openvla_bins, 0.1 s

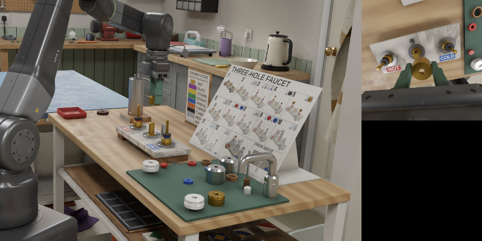R -78 -67 1570, -5 97 24, 36 24 -90, 39. Base. Camera 495, 6 -97 -25

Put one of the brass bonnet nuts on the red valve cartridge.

119 124 143 130 99 121 1 128 128 128
